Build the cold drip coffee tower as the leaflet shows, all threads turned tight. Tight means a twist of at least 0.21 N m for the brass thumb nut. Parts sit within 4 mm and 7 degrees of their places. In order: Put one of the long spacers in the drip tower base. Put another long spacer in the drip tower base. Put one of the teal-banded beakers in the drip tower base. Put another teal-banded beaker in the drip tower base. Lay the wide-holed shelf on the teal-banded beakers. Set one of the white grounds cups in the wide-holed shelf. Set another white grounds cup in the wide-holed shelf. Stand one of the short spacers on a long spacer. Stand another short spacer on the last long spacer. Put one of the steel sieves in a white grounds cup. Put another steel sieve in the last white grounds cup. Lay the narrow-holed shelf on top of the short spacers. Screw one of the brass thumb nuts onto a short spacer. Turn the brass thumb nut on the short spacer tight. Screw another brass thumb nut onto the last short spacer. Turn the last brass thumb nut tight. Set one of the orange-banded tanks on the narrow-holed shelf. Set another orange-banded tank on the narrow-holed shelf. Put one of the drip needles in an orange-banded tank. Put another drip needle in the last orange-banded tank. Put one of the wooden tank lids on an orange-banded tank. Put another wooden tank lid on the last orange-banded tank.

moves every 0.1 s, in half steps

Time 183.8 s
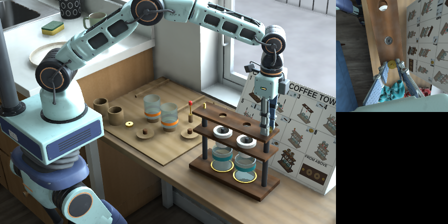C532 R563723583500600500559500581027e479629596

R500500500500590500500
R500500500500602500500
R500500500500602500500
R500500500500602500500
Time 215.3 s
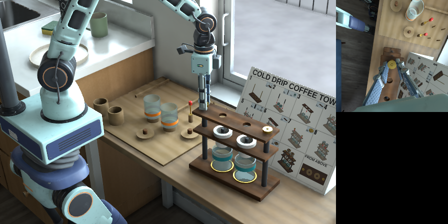C532 R517722622500600500540500592027e448600609

R500500500500604500500
R500500500500604500500
R500500500500604500500
R500500500500602500500
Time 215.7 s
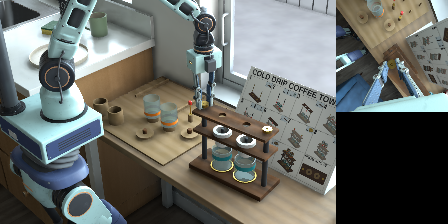C532 R517722622500600500593500536027e447600613

R500500500500604500500
R500500500500604500500
R500500500500602500500
R500500500500602500500
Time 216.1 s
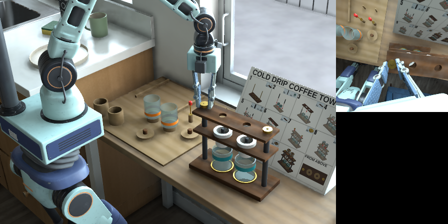C532 R517722622500600500592500460027e446600617

R500500500500604500500
R500500500500604500500
R500500500500602500500
R500500500500604500500
